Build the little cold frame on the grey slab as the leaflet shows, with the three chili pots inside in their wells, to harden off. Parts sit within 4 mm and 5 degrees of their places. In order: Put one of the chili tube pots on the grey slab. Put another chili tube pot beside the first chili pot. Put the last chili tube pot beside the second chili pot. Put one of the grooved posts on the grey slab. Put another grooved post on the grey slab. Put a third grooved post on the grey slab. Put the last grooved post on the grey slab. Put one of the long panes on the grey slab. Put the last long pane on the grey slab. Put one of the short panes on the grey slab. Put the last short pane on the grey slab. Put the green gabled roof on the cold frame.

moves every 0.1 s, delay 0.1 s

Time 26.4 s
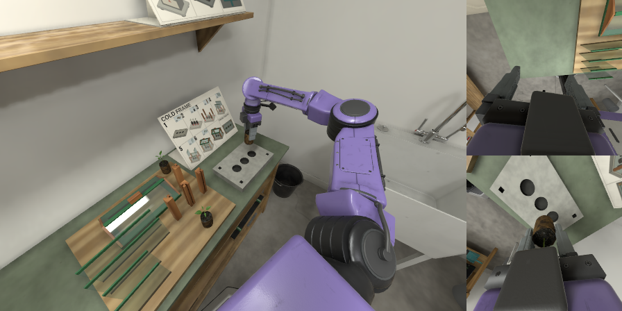C546 R518622401500600500465500594044e572559337 L359578235500600500580500559094e385557163 E463546

R497500500
R498500500
hold
L500500499
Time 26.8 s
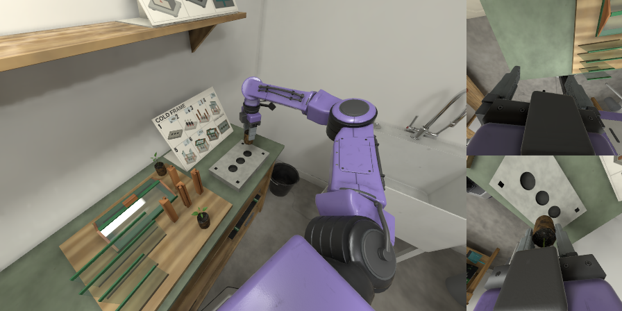C546 R518622401500600500465500594044e571559337 L359578235500600500580500560094e385558163 E463546

hold
hold
hold
R500505502500496500500
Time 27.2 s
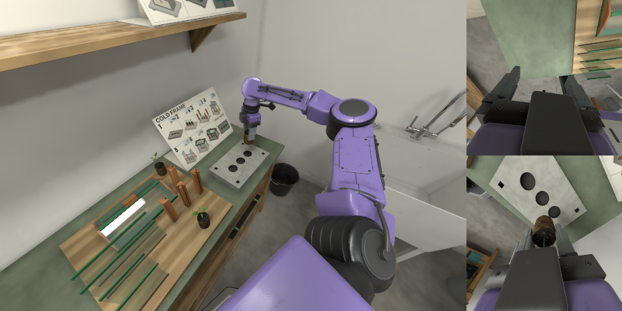C546 R518622401500600500465500594044e571559337 L358578235500600500580500560094e385558163 E463546

R501511505500492500500
R502519508500487500500
R503525512501483500500
R503529513501480500500
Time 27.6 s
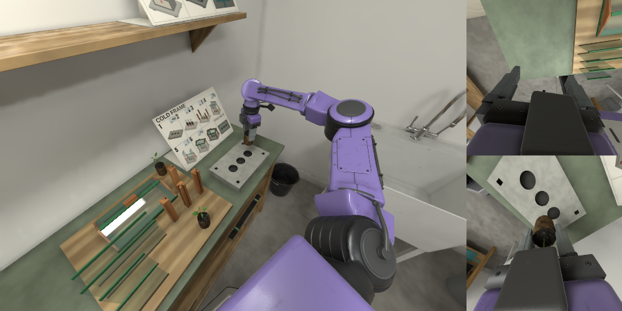C546 R518625402500600499459500591044e570560338 L358578235500600500580500560094e385558163 E463546

R502531515501478500500
R502533515501477500500
R503533515501477500500
R503534514501477500500
